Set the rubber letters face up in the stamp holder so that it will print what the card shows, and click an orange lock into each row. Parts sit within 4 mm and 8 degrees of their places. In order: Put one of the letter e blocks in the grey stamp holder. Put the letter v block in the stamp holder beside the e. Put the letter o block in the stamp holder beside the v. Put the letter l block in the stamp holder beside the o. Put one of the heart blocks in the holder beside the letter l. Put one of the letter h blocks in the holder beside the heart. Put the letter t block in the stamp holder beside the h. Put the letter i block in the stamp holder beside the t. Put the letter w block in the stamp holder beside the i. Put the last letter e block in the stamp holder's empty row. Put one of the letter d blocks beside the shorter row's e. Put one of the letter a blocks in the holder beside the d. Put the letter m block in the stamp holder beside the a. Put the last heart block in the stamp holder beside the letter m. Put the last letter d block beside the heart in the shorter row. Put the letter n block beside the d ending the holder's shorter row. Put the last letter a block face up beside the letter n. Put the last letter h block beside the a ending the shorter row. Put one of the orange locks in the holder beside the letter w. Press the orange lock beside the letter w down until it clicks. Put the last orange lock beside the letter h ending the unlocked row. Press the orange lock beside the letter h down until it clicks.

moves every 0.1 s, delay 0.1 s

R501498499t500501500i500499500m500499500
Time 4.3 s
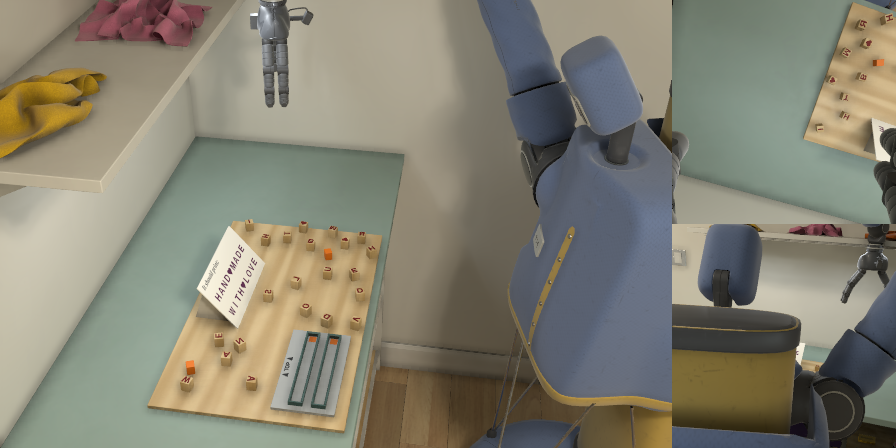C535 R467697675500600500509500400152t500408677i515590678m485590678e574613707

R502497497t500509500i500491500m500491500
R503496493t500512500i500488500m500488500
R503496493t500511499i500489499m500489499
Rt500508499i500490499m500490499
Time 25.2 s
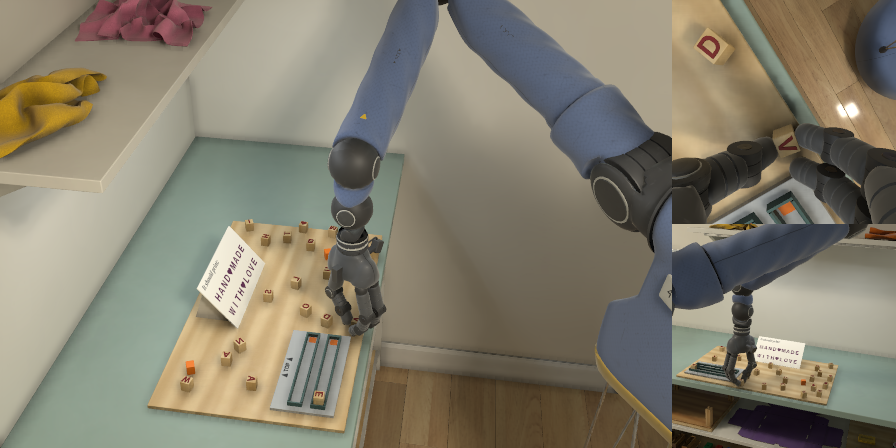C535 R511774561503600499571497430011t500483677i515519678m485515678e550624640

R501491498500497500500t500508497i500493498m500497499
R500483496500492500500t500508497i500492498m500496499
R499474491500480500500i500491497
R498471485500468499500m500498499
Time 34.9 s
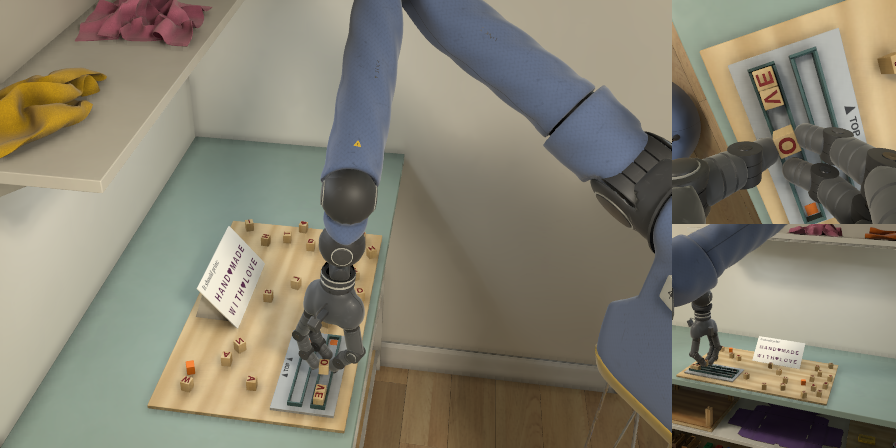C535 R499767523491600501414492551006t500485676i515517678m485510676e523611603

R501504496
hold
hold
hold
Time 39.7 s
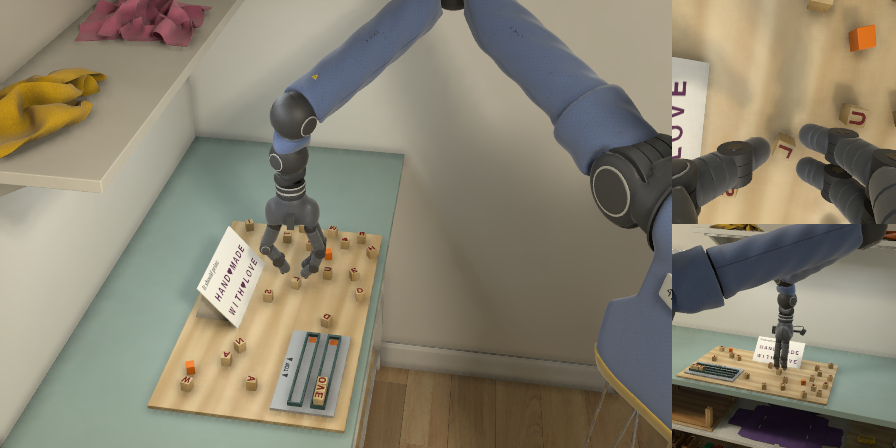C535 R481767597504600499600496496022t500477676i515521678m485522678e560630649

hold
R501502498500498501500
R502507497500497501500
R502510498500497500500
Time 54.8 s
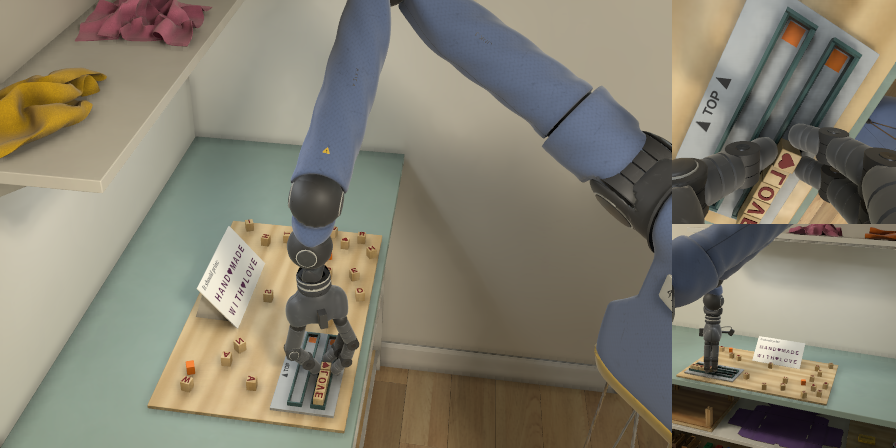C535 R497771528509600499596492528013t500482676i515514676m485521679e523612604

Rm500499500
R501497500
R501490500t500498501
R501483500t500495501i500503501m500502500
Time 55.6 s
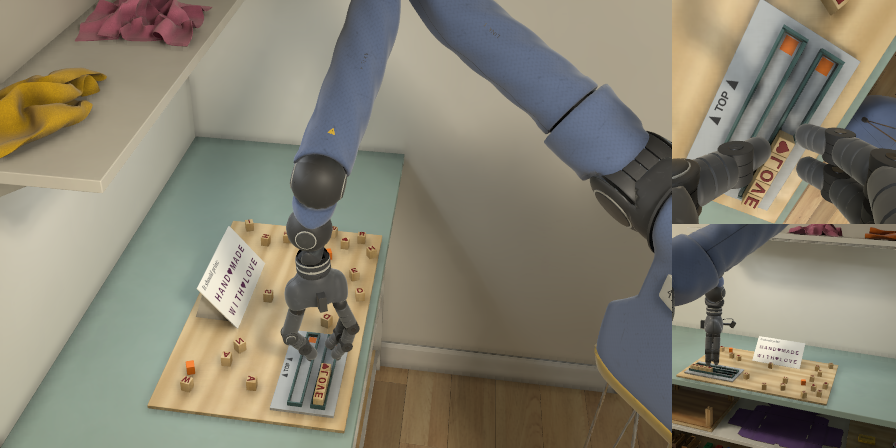C535 R495762532508600499596493527021t500477676i515520678m485522679e530608610

R484499552500502501500
R480499562500503501500
R479499567501504501500
R479498567502504501500
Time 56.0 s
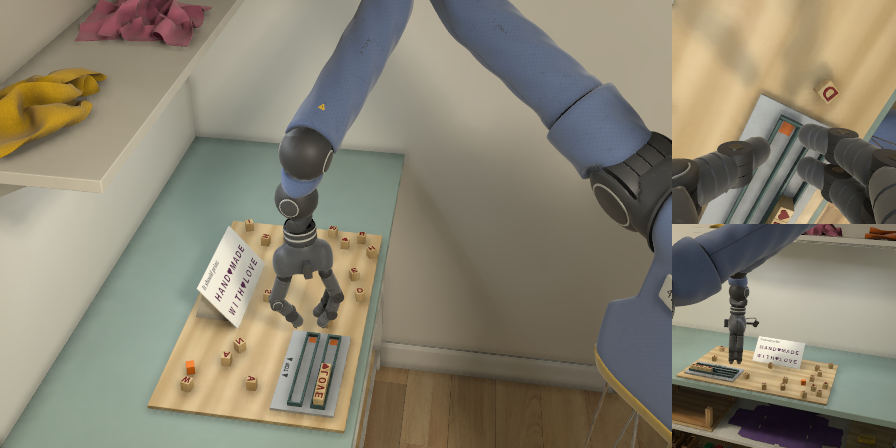C535 R487762558507600498597494523022t500477677i515521678m485522679e542614627

R479498568502503501500
R479498568502503502500e522506522
R479498569502504502500e519504517
R479497569502504502500e514504512
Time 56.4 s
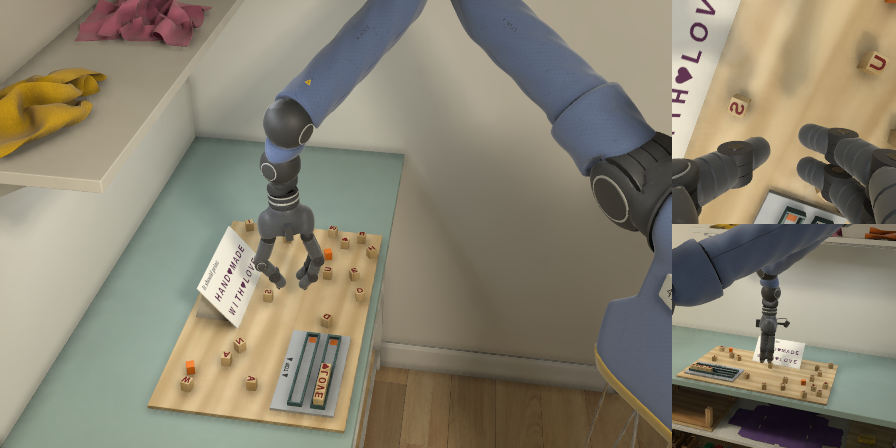C535 R477762587506600498598495518022t500477677i515521678m485522679e552617638

R479498568502503501500e510502508
R478498568502503502500
R478498568502503502500
R480498565501503502500
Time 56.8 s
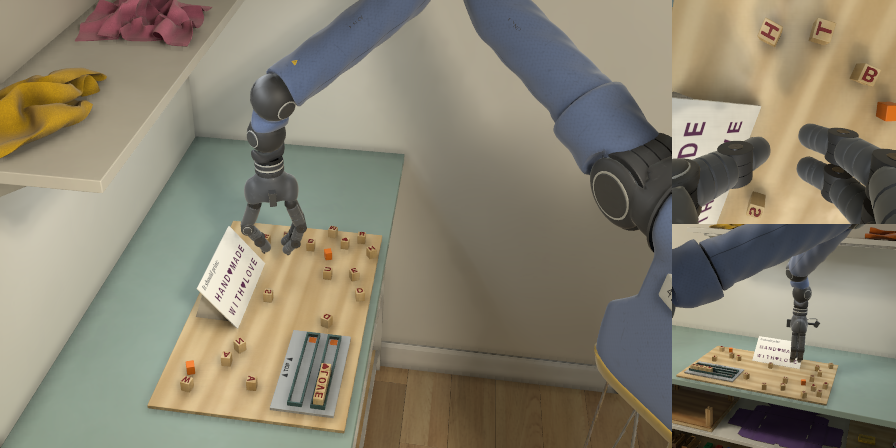C535 R468762617504600498599496513022t500477677i515521678m485522679e557618642

R484503553502503501500
R489507538502502501500
R494509521
R498509508
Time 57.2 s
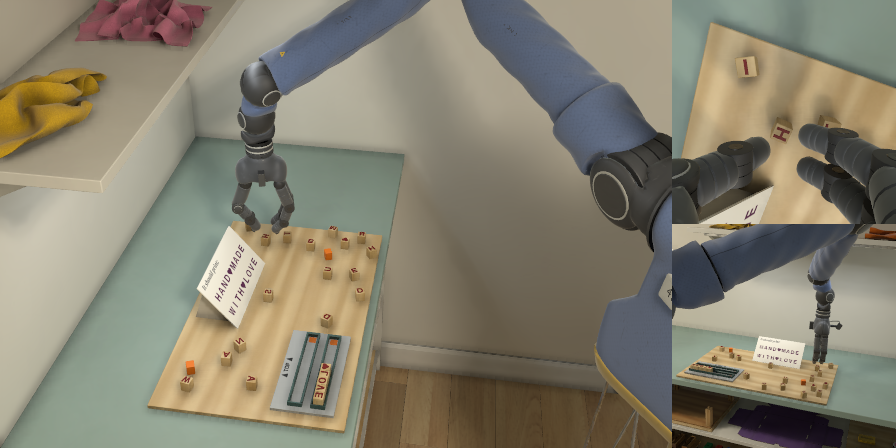C535 R462766635504600499599497510022t500477677i515521678m485522679e556622643

hold
R501500499
hold
hold
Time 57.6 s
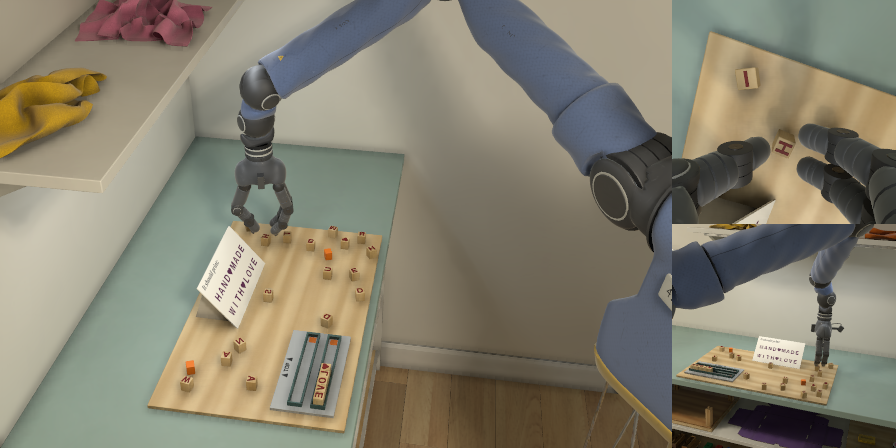C535 R462767635503600499599497510022t500477677i515521678m485522679e555623643

hold
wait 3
R501502499
R501506500500498500500
R501510500
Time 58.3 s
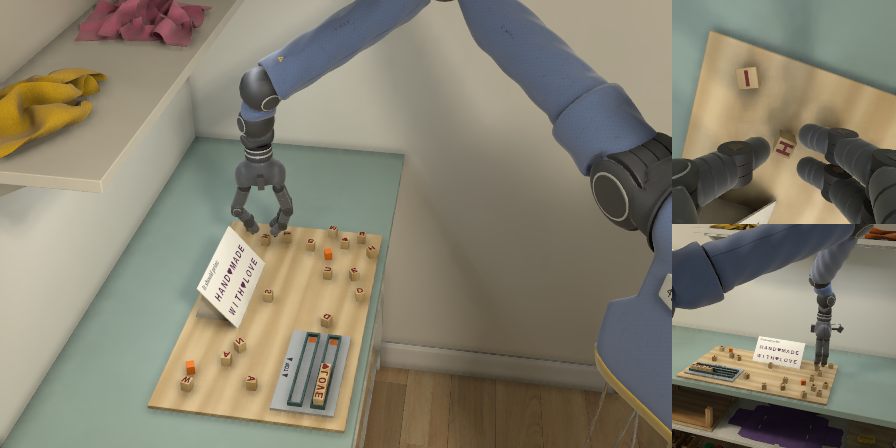C535 R462769635503600499599497512022t500477677i515521678m485522679e554624643

R501511500t500504500i500496500m500495500
R502509499t500505500i500495500m500494500
R502505499t500505500i500495500m500494500
Rt500505500i500495500m500494499
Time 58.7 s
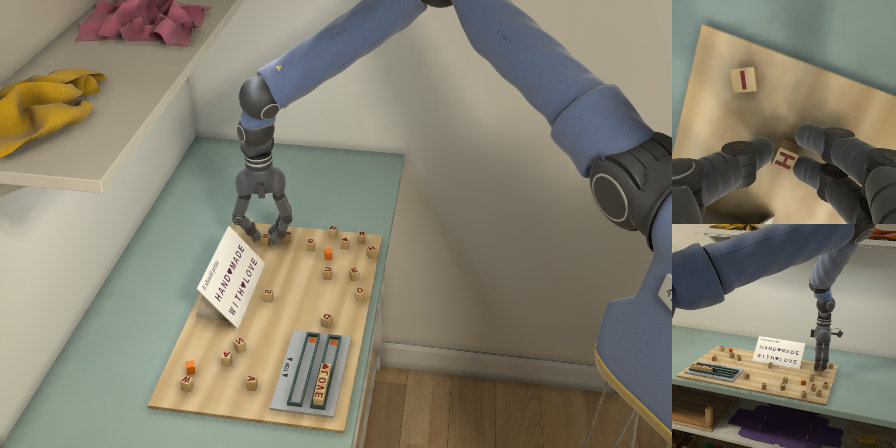C535 R462774635503600499599497512013t500481677i515517678m485517679e553626643

Rt500502499i500499499m500497499
R502498499t500504498i500498499m500496498
Rt500504498i500498499m500495498
Rt500505498i500497499m500494498
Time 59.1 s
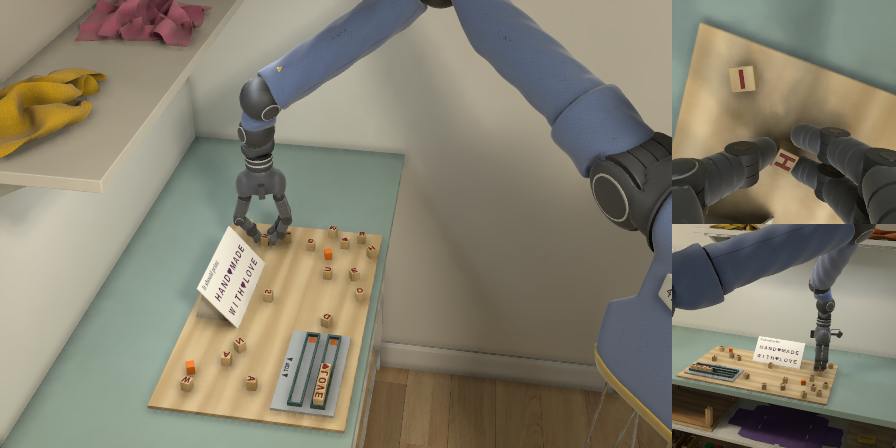C535 R462774635503600499599497512010t500483676i515514677m485517678e553627643

hold
R502494498t500507498i500497499m500492498
R504487493t500507497i500497499m500492497
R508476481500499500500m500491497
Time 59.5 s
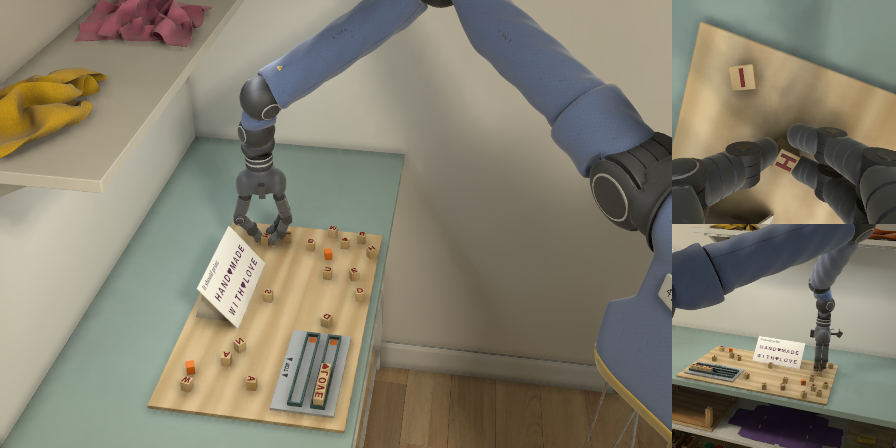C535 R462772634503600499599497512007t500484676i515511676m485517679e554625643

R514466465500498500500t500507498
R520468450499497499500i500499500
R524482440499497499500m500490496
R525494435499497498500
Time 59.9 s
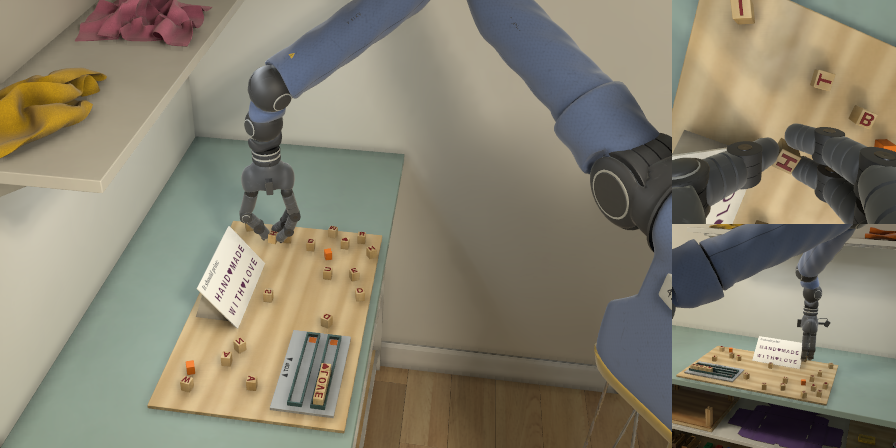C535 R470761614503600499599497516006t500485676i515510676m485517679e558616642

R525499433499497498500
R525499433499497498500e486500491
R526499433499497498500
R526498433499497499500
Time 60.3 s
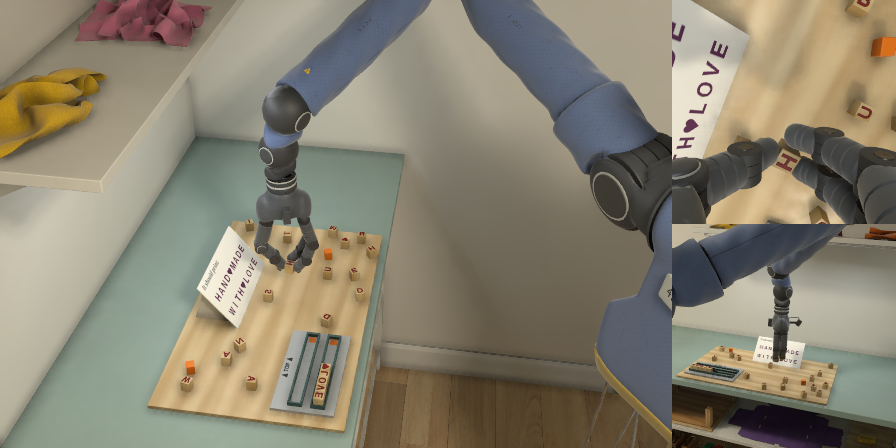C535 R480761585505600500598495520006t500485676i515510676m485517679e553615637

R526499433499496499500
R526499433499497498500
R525499433498497498500
R524499437498497499500
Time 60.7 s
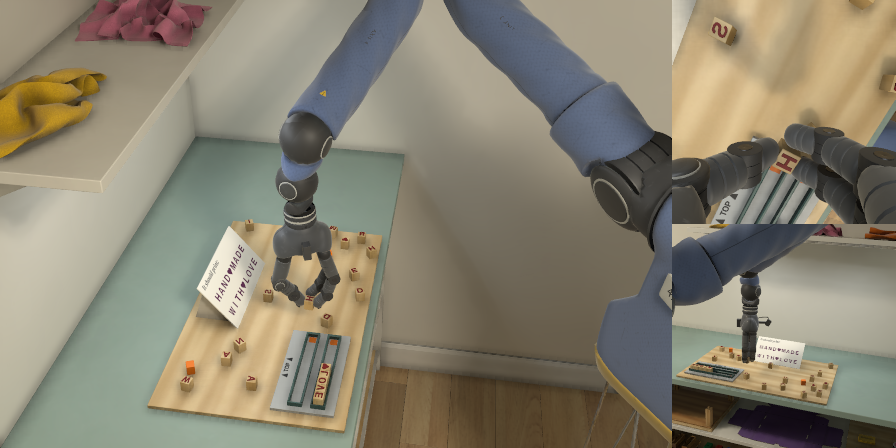C535 R491761556507600500597493525006t500485676i515510676m485517679e542612627

R522500444498497499500
R517505456
R510514472499499499500
R504517484
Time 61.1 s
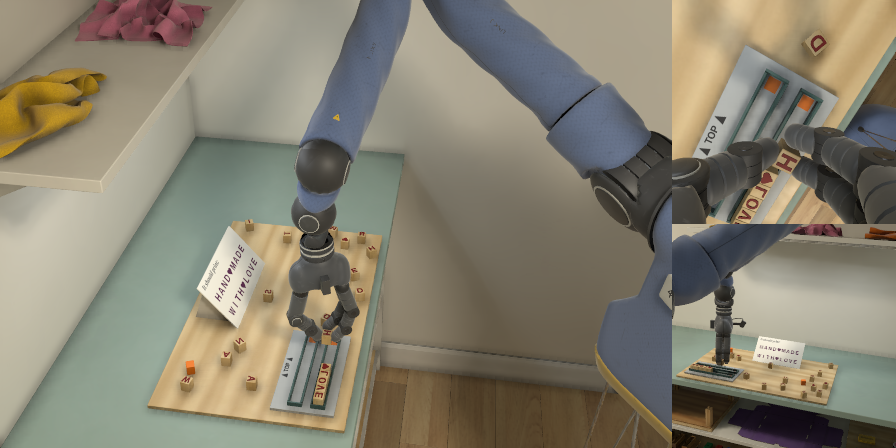C535 R498764538508600500596493528006t500485676i515510676m485517679e532610614

R500515490
R500509493
R501503497499500500500
hold
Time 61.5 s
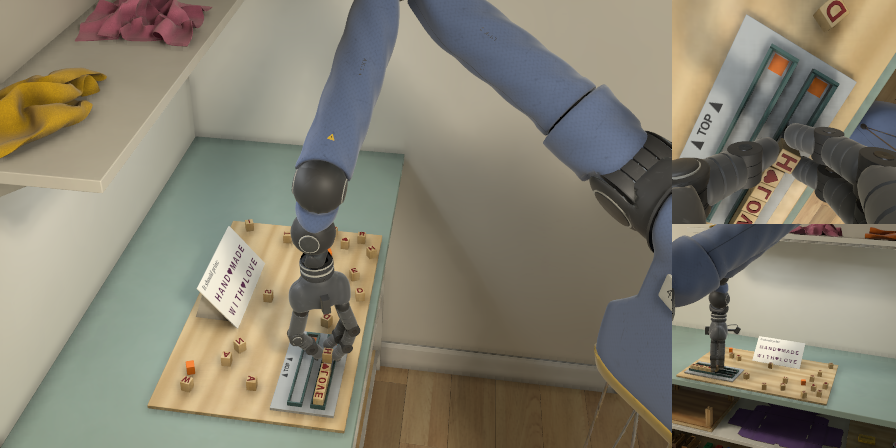C535 R498769535508600499596492528006t500485676i515510676m485517679e528612611

hold
R501499499500499500500
R501500498500498500500
R501501497500498500500
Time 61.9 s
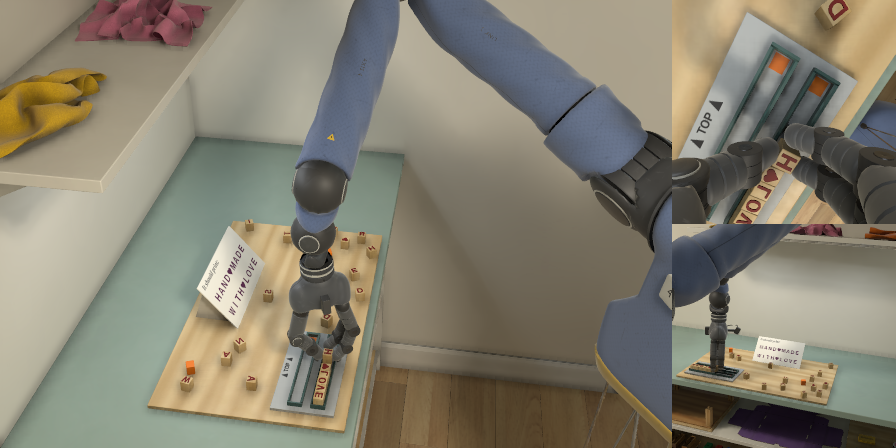C535 R498769534508600499595492530006t500485676i515510676m485517679e528612611

R501503496
R501503496
R501502497
R501500498
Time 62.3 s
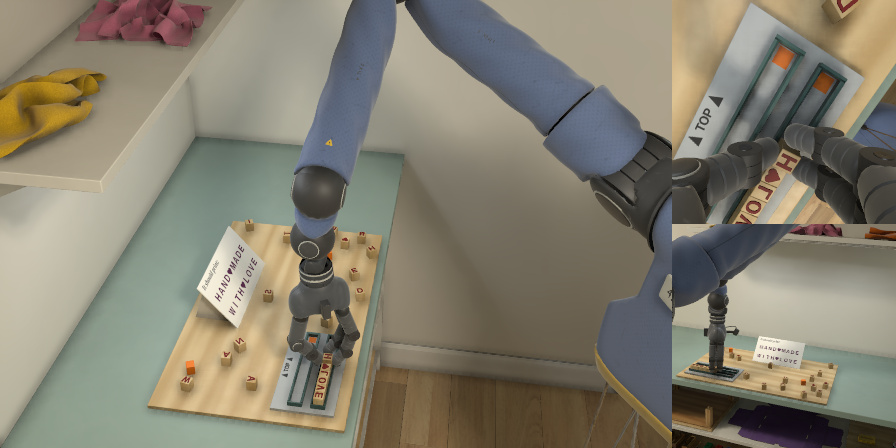C535 R497770533509600499595492530006t500485676i515510676m485517679e526613609

hold
hold
Rt500505498m500491497
Rt500502499m500496499
Rt500499500m500501500
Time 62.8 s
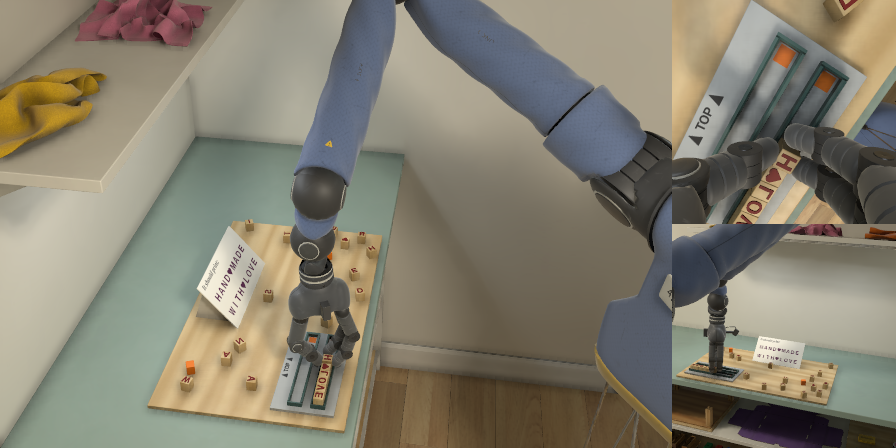C535 R497771533508600499595492530007t500484676i515510676m485517679e526613609

Rt500498500i500502500m500502500
Rt500497500i500504500m500503500
Ri500504500
hold
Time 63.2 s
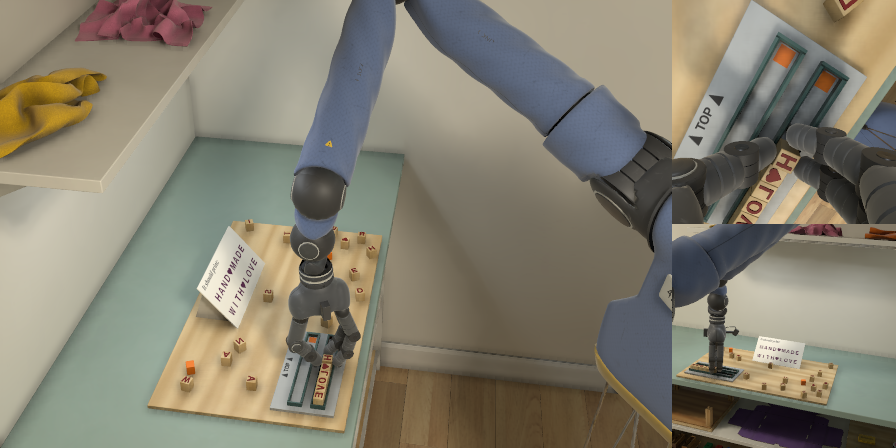C535 R497771533508600499595492530013t500481676i515513676m485520679e526613609

Rt500499500i500504501m500500499
R501498499t500499500i500505501
R501492499t500499500i500504501m500499499
R501485500t500497500i500505501m500502500
R501480501t500497500i500504501
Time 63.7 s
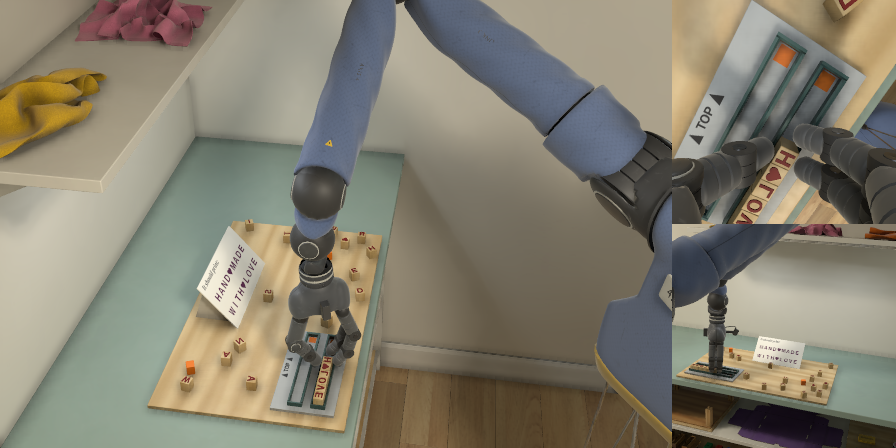C535 R497769533508600499595492530016t500480676i515517677m485520678e527612610

R501478503
R498484515i500502501
R494493530
R490499547500500501500
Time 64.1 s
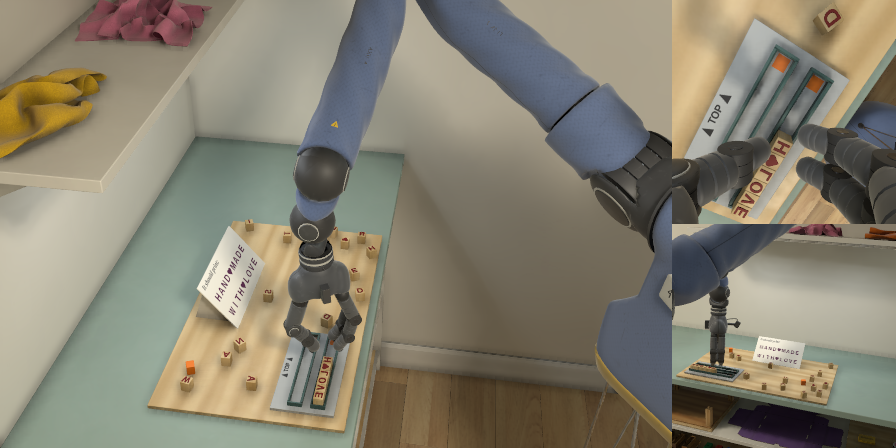C535 R496762538508600499595493531022t500477676i515521678m485522678e534610617

R487499560
R486498566501501501500
R486498567e530510532
R485498567502501502500e529505526
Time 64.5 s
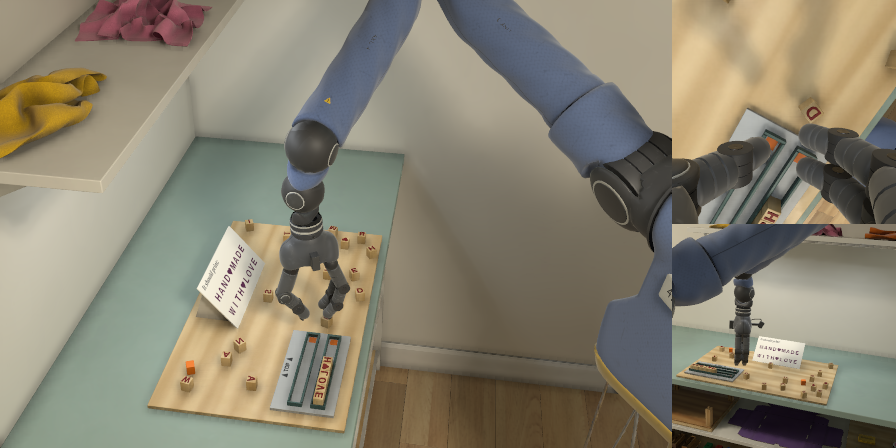C535 R490762564507600498595494530022t500477676i515521678m485522678e548616634

R485498568e527502521
R485498568e523499516
R485499569502501501500e519497511
R485498569502501502500e515496508
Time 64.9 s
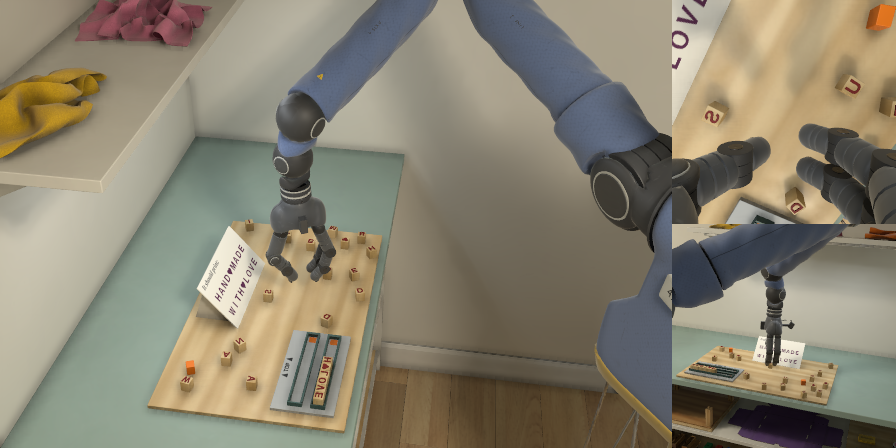C535 R484762593506600498595495529022t500477676i515521678m485522678e560616642

R486498569e512497506
R486497568502501502500e507499504
R486498565e503502503
R488502554e498506502
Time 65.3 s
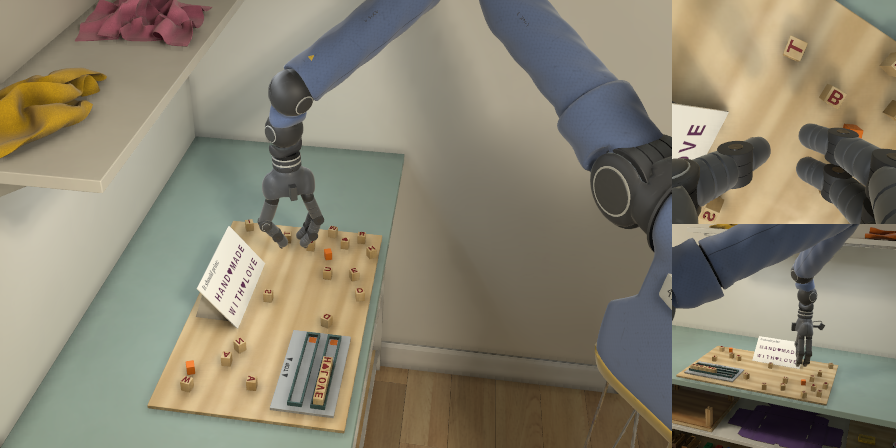C535 R477762623504600499596496528022t500477676i515521678m485522678e564614644

R492508540501501501500e495510502
R496510523e494512503
R499509509
R501505502
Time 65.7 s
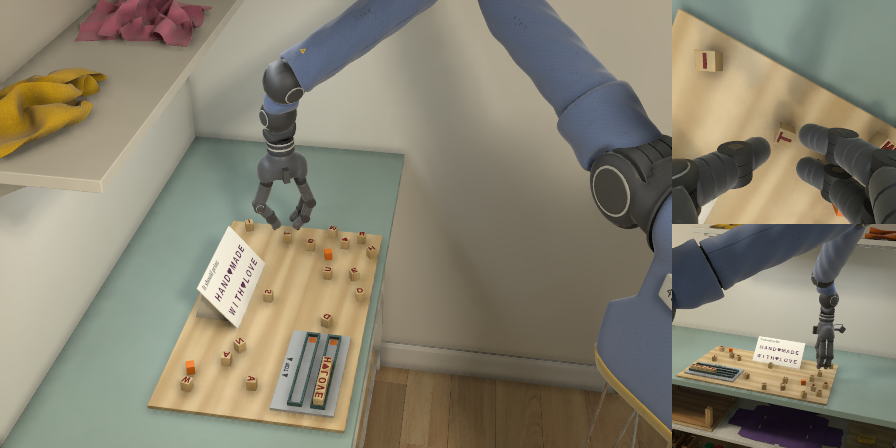C535 R473766638504600499596497527022t500477676i515521678m485522678e563617645

hold
hold
R502502499501497501500
R502507499501495501500
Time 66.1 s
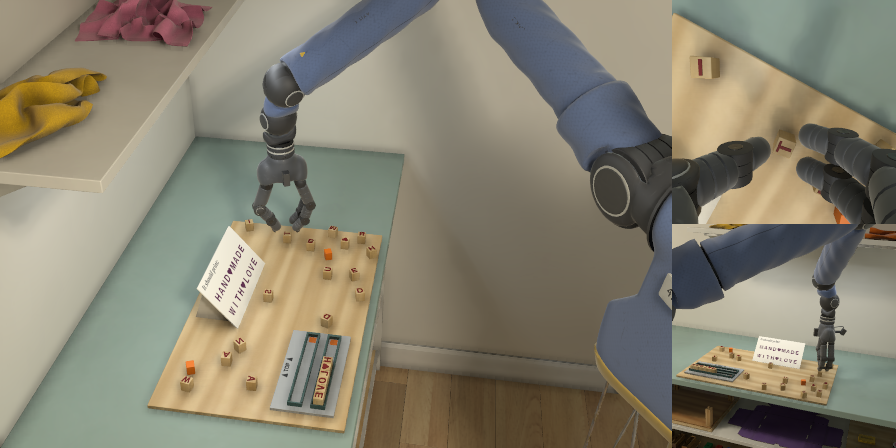C535 R473768638503600499596497527022t500477676i515521678m485522678e563618645

R501510500501496501500
R501510500500498500500t500504500i500495500m500495500
R502508499500499500500
R501505499t500504500i500494500m500494500
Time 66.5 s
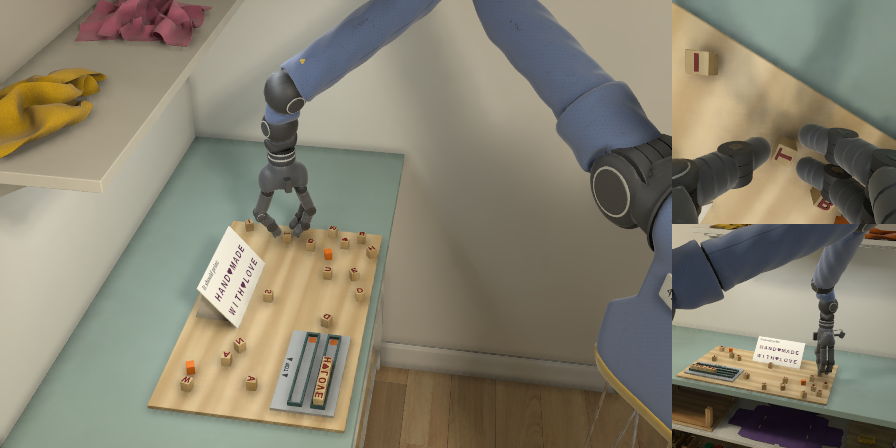C535 R474773638503600500595497532018t500479676i515519678m485520678e561620646

R501501499t500504500i500495500m500494500
Rt500504500m500499500
Rt500502499i500499499m500498499
Rt500504498i500497498m500495498
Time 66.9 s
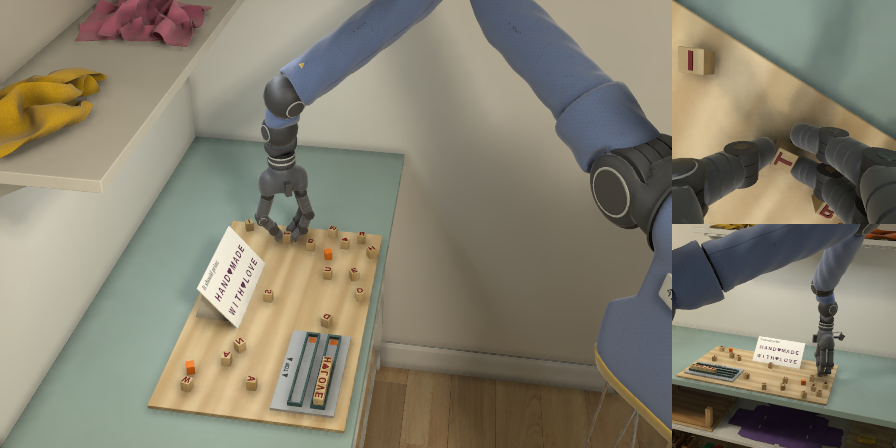C535 R474774638503600500595497533011t500482677i515514678m485517679e561621646

R502498499t500504498i500497498m500493497
R502491496t500506498i500496499m500492497
R504483489i500497499
R508472474t500507497i500497499m500492497
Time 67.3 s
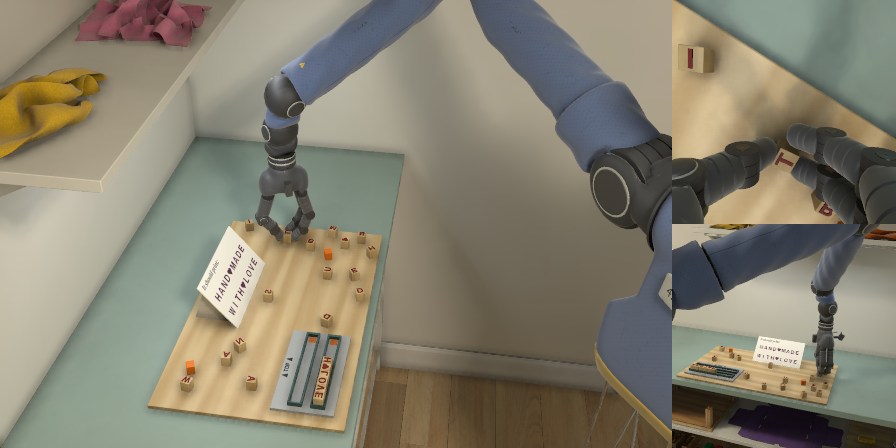C535 R474772637503600500595497533007t500483676i515510676m485516678e562619645

R512466458500501499500m500491497
R515474445
R518488437500501498500t500506498
R519497434499501498500
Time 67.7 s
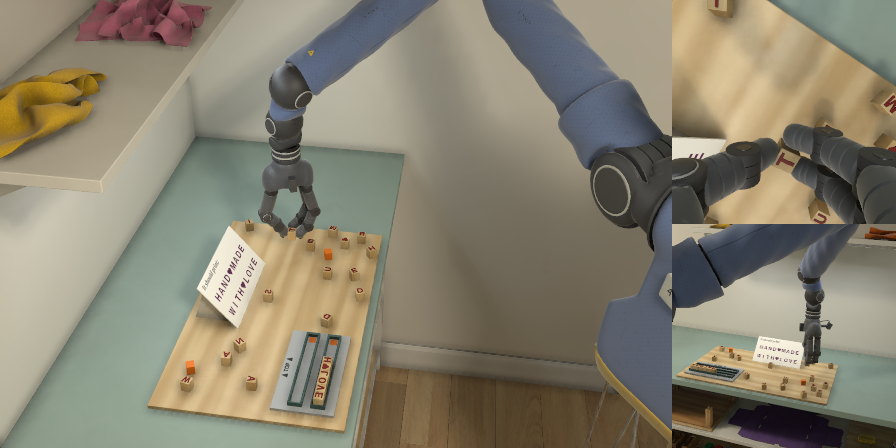C535 R479761617503600501595497532006t500484675i515508676m485516678e564612643

R518499434499501498500
R518499434
R518498433499502499500e479508491
R519498433e476506487
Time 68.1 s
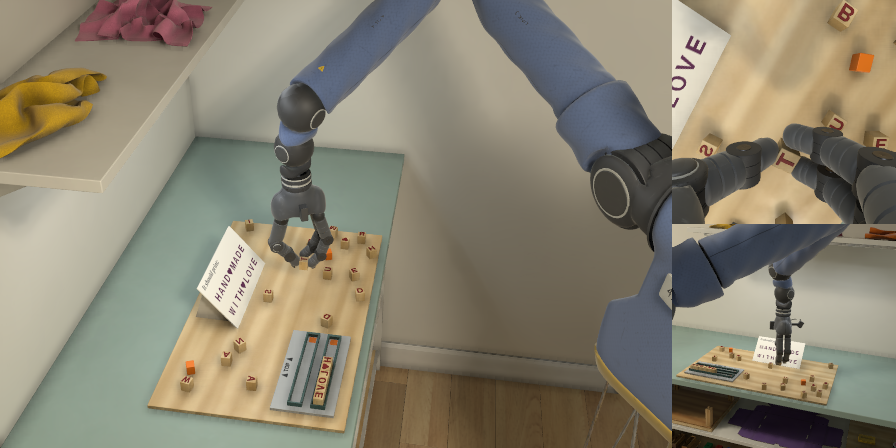C535 R486761589505600501595495530006t500484676i515508676m485516678e557614639

R519498433499501498500e472504482
R519499433498501498500e470501477
R518499435498502498500e469498473
R516499442
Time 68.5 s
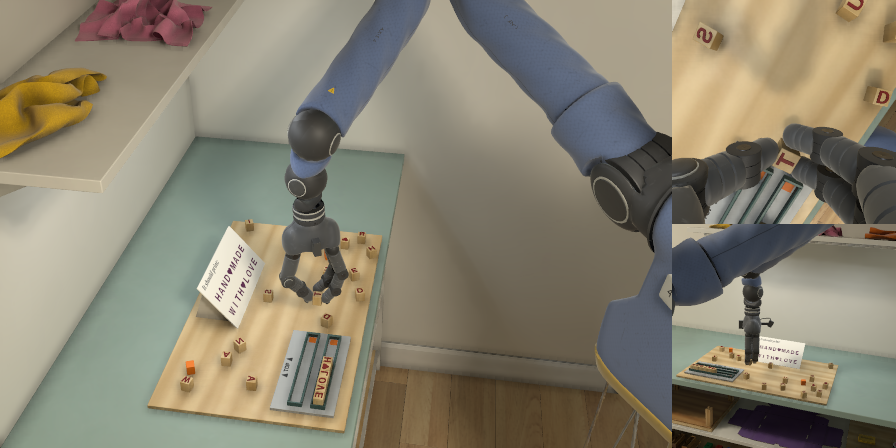C535 R494761560507600501596493528006t500484676i515508676m485516678e543612628

R514502451
R509509466
R504516480
R501517489
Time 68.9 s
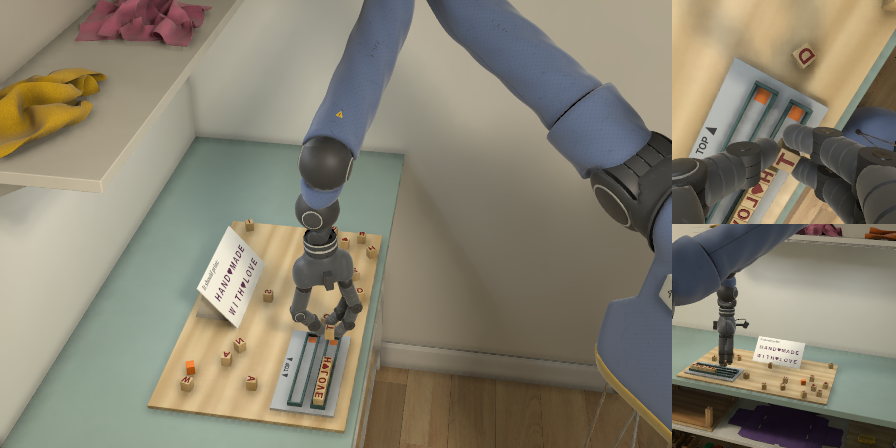C535 R499764542508600501596493527006t500484676i515508676m485517678e533612617

R500512493
R501505496499501500500
hold
hold
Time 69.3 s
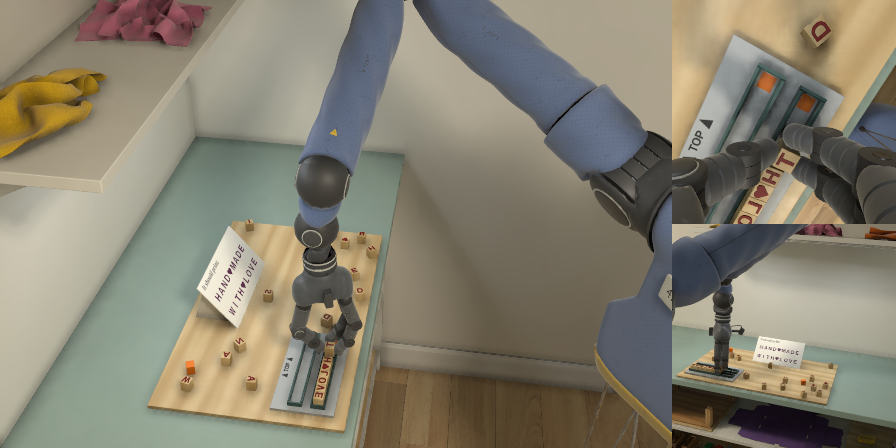C535 R499769539508600499596492526006t500484676i515508676m485517678e531614615

hold
hold
R500500499500499500500
R499501498501498501500
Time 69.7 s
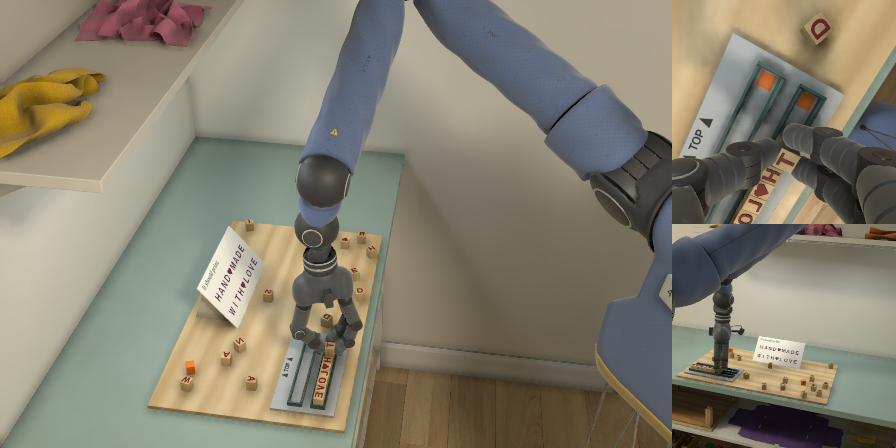C535 R499769539508600499596493527006t500484676i515508676m485517679e530614615

R500502497
R501503496
R501502497
R501501498m500490496
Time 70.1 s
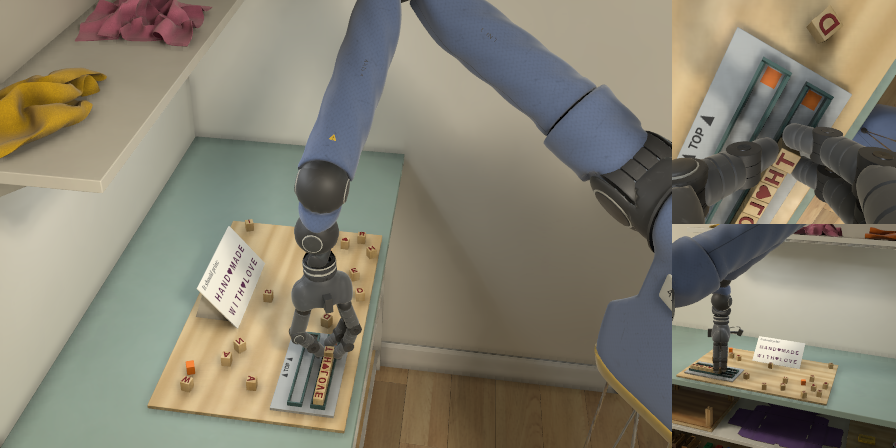C535 R498770538507600500596493528006t500484676i515508676m485517679e529614613

hold
hold
Rt500504499m500492497
Rt500501500m500497499
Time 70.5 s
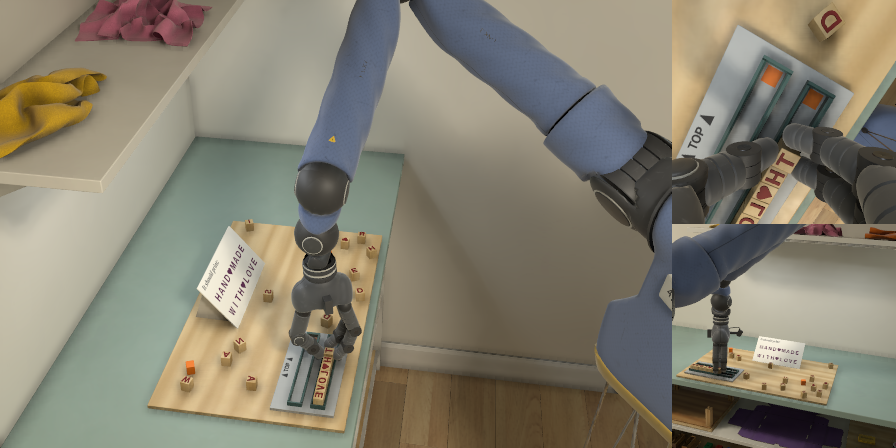C535 R498771538507600500596493528006t500484676i515508676m485516678e528614613

R501498499t500499500i500501500m500501500
Rt500498499i500503500m500502500
Rt500498499i500504500m500503500
Ri500503500
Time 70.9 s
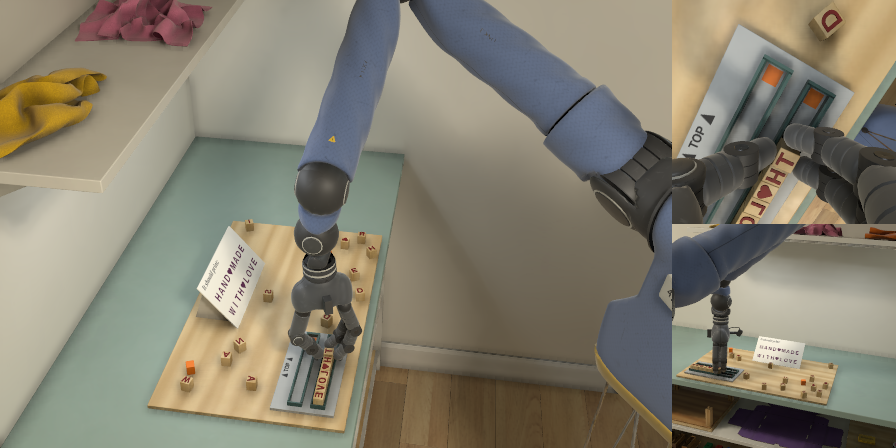C535 R498771537507600500596493528011t500482676i515511676m485519679e528614613

R501497500t500499500
R501491500t500499501i500505502
R501485500t500496501i500508502m500502500
R501479501i500508502
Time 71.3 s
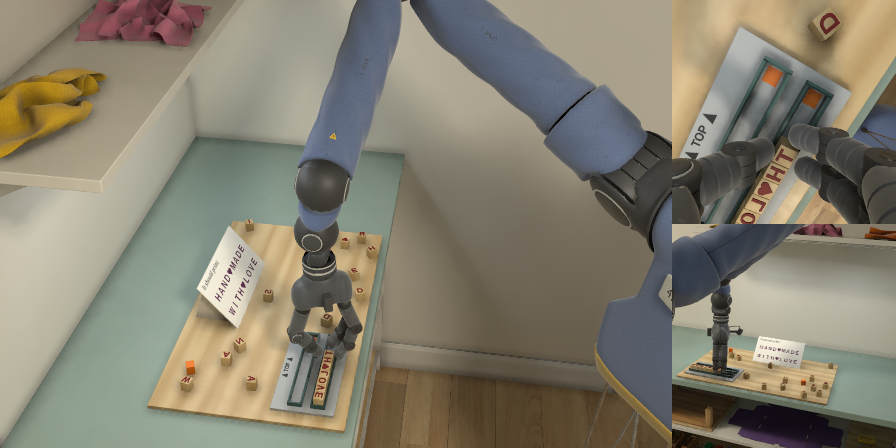C535 R498768538507600500596493528016t500480676i515516677m485520679e530612614

R499478504500502500500
R494486516500505500500
R489495530500509500500i500502500
R482499546500514501500
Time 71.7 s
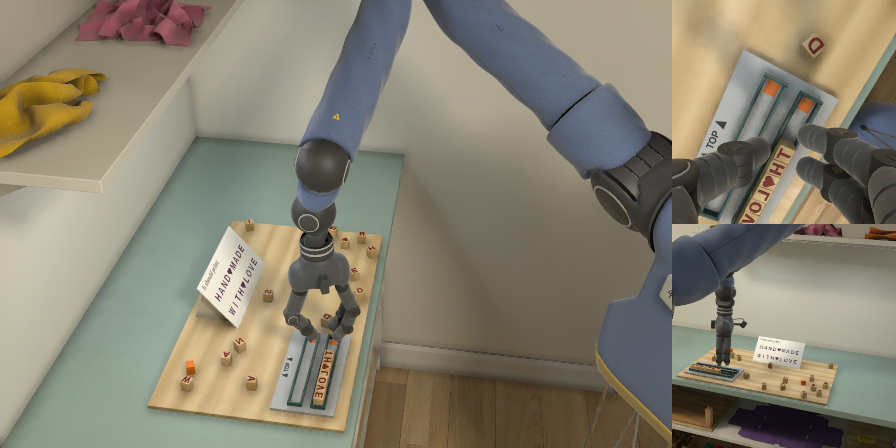C535 R495762545507600499598493521022t500477676i515521678m485522679e537612621

R478499557500517501500
R476498562501519501500
R476498564501519501500
R476498563501519501500
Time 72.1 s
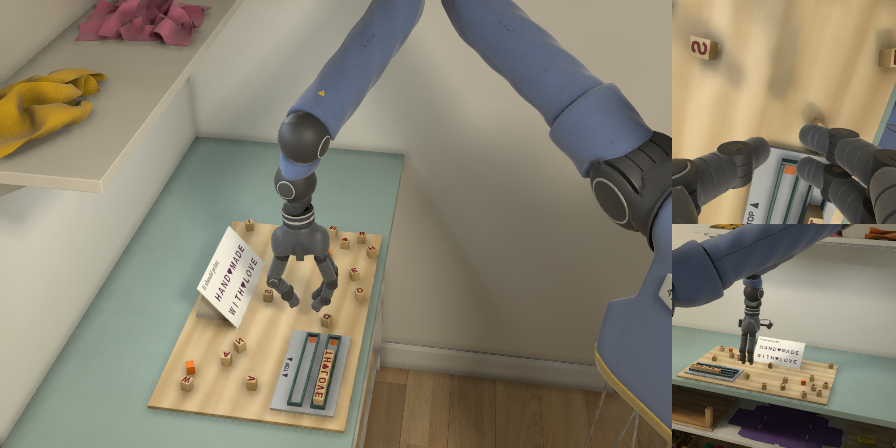C535 R485762571506600496600494494022t500477676i515522678m485522679e550621638

R475498564502519501500e518511518
R475498564502520501500e514506512
R475498564502520501500
R475498565502519501500
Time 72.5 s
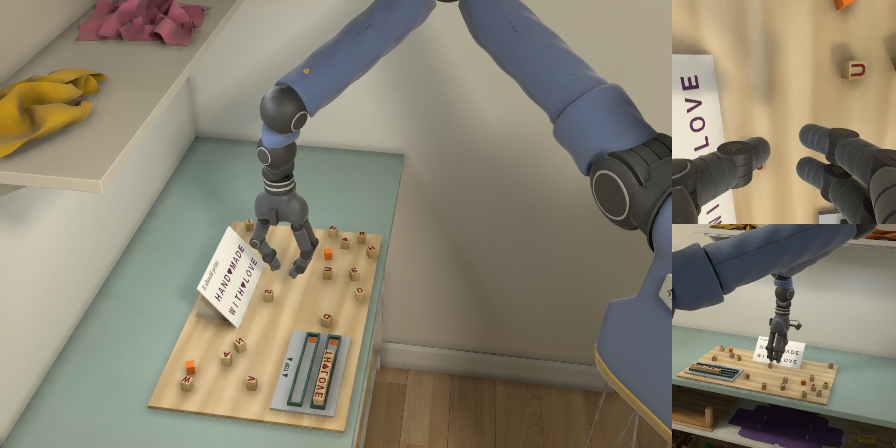C535 R473762598504600495594495465022t500477676i515522678m485522679e558625646

R475498565502519501500
R475498564502520501500
R475497564502520501500
R476497563502519501500
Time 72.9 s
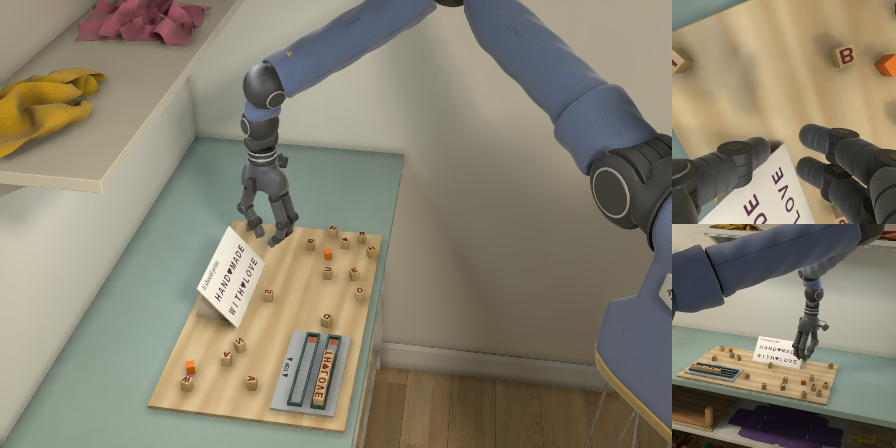C535 R462762626503600495580495440022t500477676i515522678m485522679e559629648

R477498559502518501500
R482503548502514501500
R487508534502510502500
R494510518502506501500
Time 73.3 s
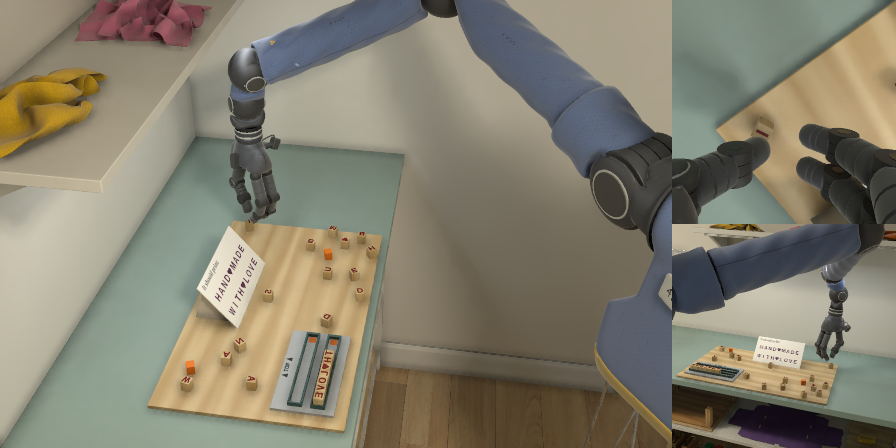C535 R454765647501600496565496424022t500477676i515522678m485522679e556635649

R498508507
R500504501
R502500500501500501500
R502498499
